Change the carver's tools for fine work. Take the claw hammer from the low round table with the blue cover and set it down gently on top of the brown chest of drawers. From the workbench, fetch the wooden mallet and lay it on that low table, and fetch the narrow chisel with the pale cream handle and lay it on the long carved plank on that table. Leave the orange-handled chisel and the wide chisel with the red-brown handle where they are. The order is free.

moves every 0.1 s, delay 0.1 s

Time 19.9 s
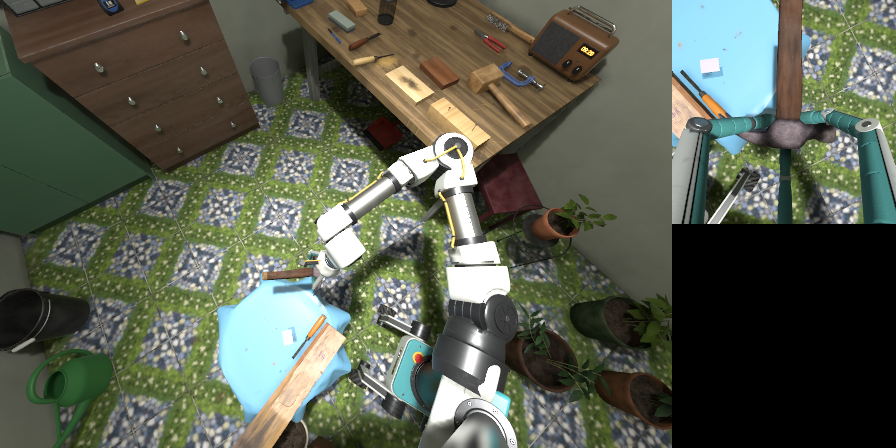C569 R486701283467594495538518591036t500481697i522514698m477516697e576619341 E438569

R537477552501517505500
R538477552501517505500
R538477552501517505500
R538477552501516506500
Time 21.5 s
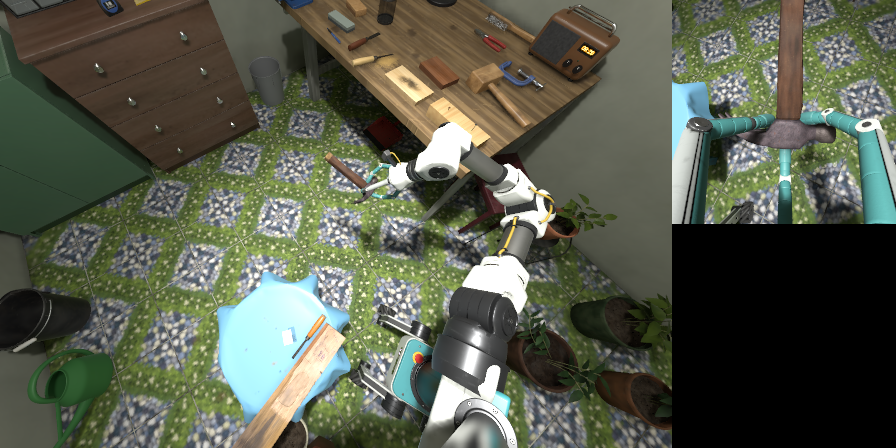C569 R530675351449583520578536551036t500481697i521515698m476516697e647650319 E438569

R505494505
hold
R501497499501500500500
hold
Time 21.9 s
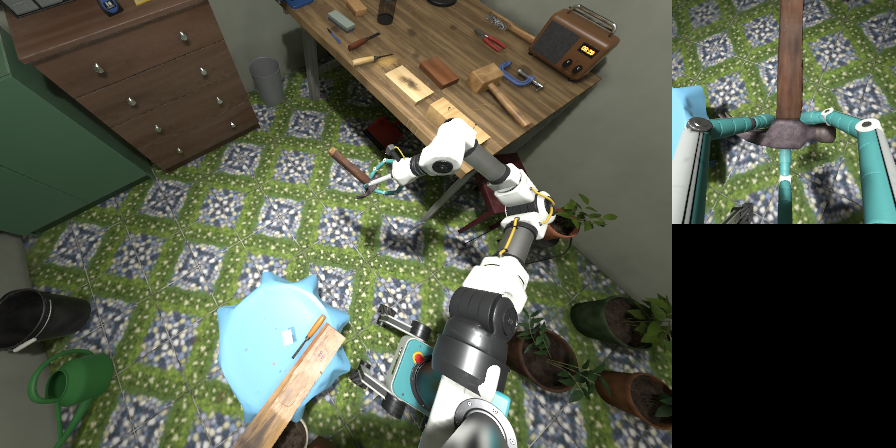C569 R532674354449583521579536550036t500481697i521515698m476516697e647651318 E438569

hold
R501495498501500501500
R501491498e499500500
R501485498e499497501
R501479498e498490503
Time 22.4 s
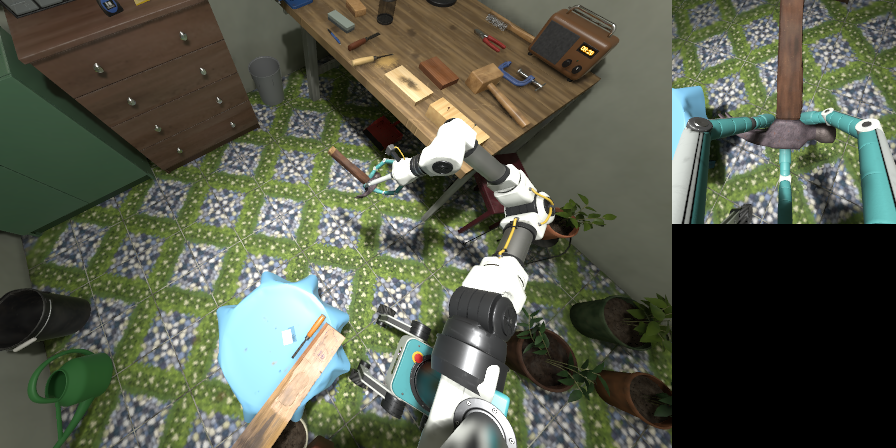C569 R531674354448583522579536550036t500481697i521515698m476516697e647652318 E438569

R501474498500500501500e498486503
R501469498e498481503
R502463498501500501500e499476503
R502462497e499472503
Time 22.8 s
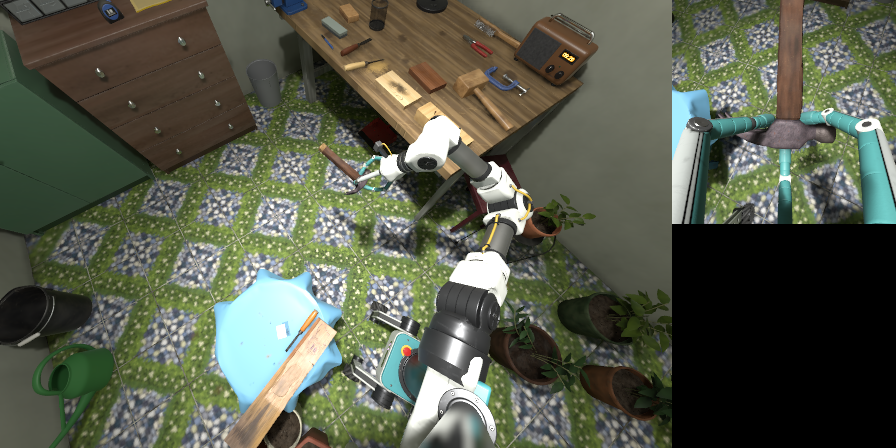C569 R522676359448582522578537550036t500481697i521515698m476516697e636659324 E438569

R501464498e500469503
R500467498e501469502
R501468498e503468501
R501468498e503468500
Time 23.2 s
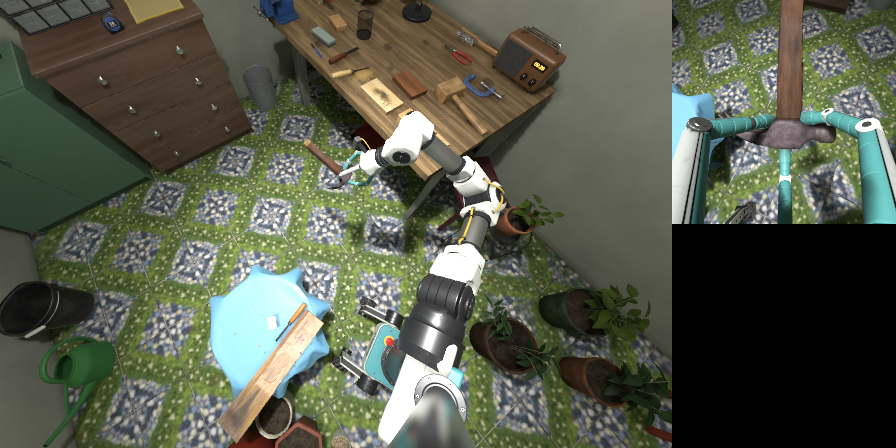C569 R507679367448582522578536550036t500481697i521515698m476516697e621663333 E438569

R501468498i458472479m542475481e504467500
R501468498e504467500
R501469498e504467500
R500472499e504469499
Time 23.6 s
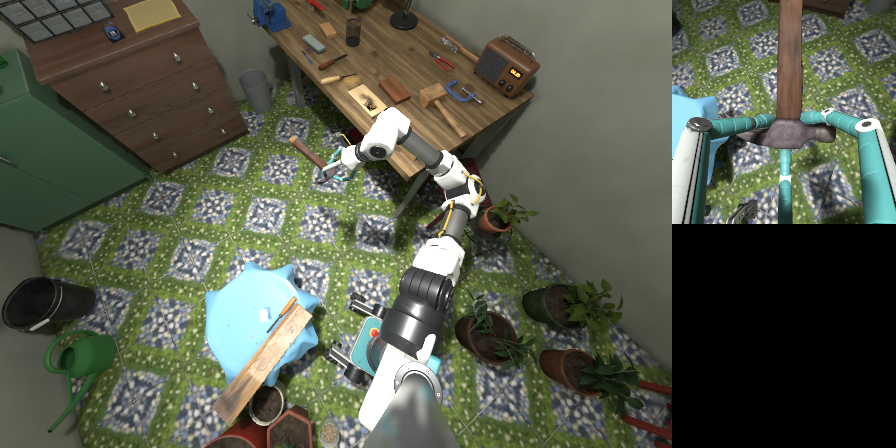C569 R493682374447582522578536550036t500481697i522515698m477516697e608665341 E438569

R500472498e504468499
R500470498e505466499
R501469498e505465499
R501471498e504467499
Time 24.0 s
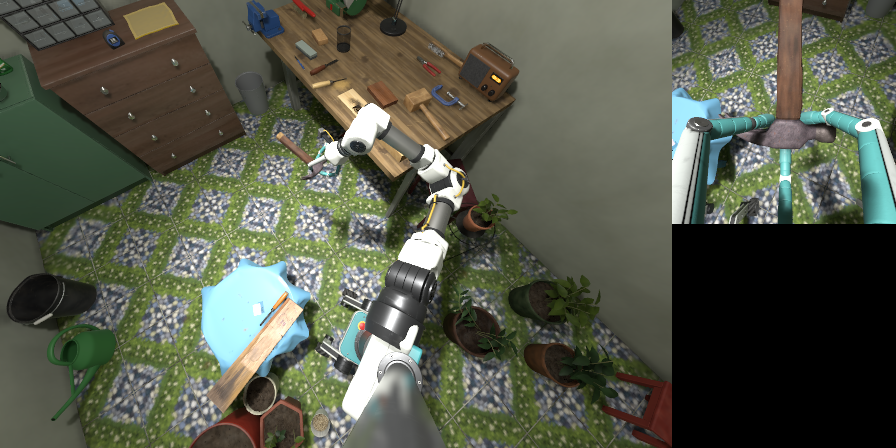C569 R480685381447582522578536550036t500481697i522515698m477516697e596666347 E438569

R501471499e504467499
R500471499e504468499
R500473498e504468499
R500475498e503470499
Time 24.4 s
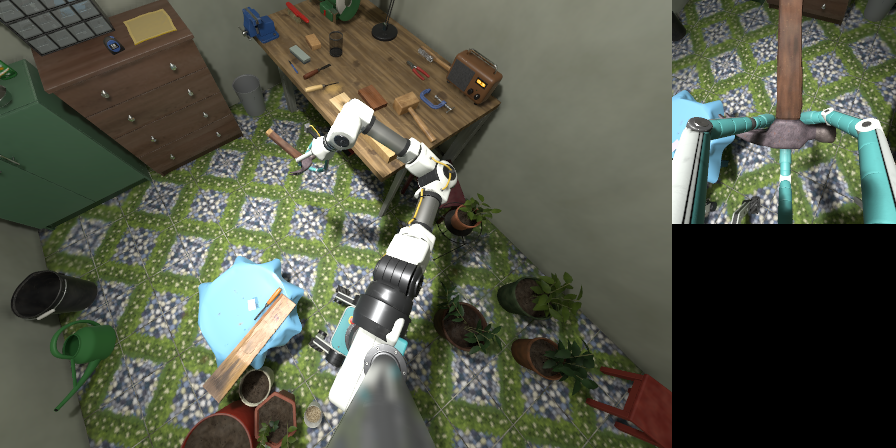C569 R469687387448582522578536550036t500481697i522515698m477516697e587664353 E438569

R501476498e503470498
R501473498e504468498
R501470498500500500500e503464498
R500470498e503462499
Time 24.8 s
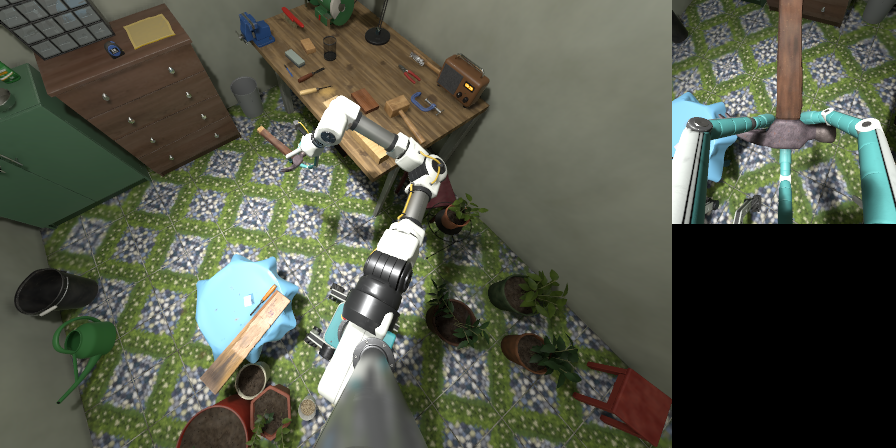C569 R460689392448582522578536550036t500481697i522515698m477516697e578663358 E438569

R500471499e503463499
R500474499e503466498
R501476499e503467498
R500477499500500500500e504467498
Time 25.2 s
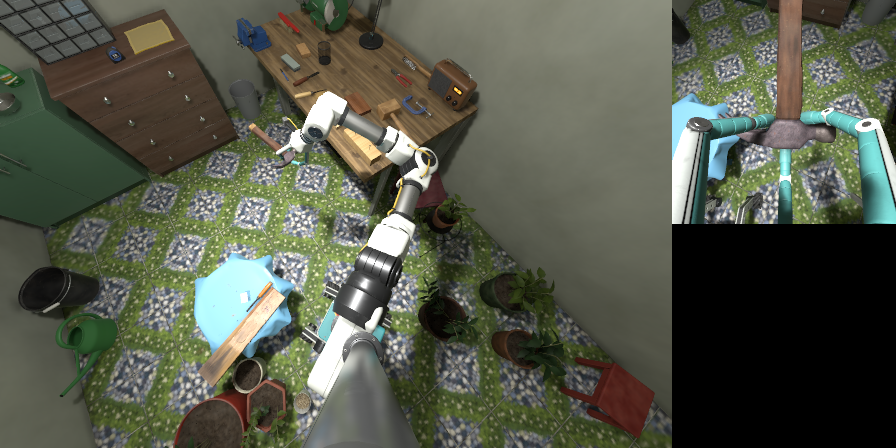C569 R451690397448583522579536550036t500481697i522515698m477516697e571659362 E438569

R501482498e503474498
R500488498e501484499
Re500494500
hold
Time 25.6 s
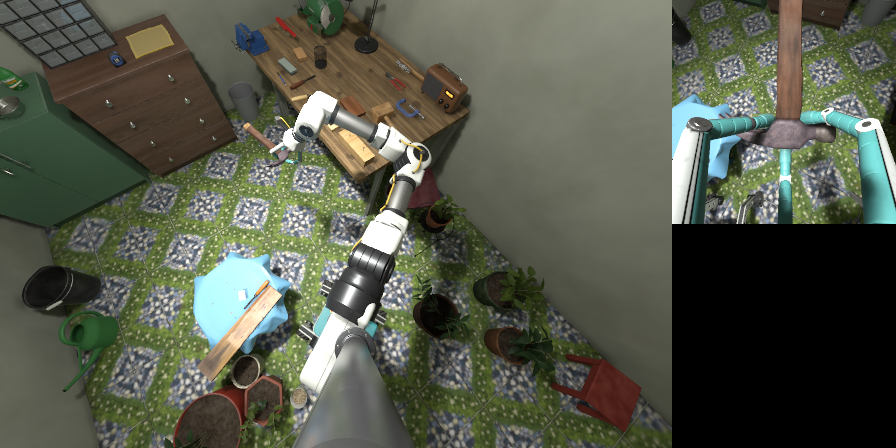C569 R444693400448583522579536550036t500481697i522515698m477516697e565657365 E438569

hold
hold
hold
hold
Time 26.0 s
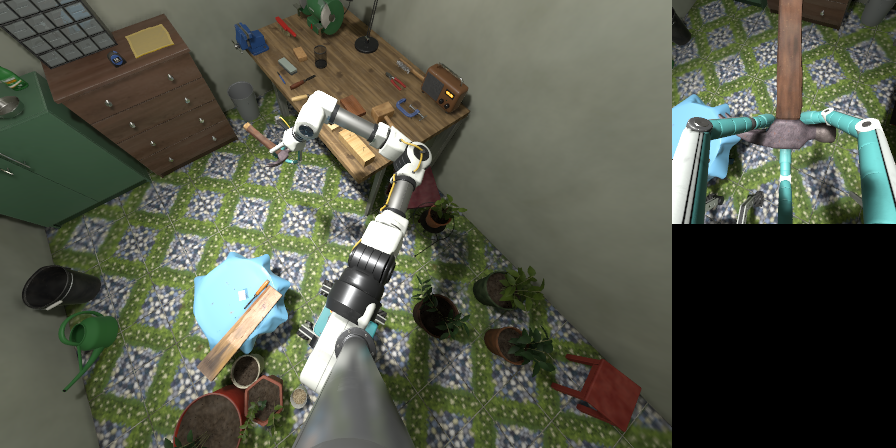C569 R445692400448583521579536550036t500481697i522515698m477516697e566655365 E438569

hold
E514492
E541477
E575459
E601444
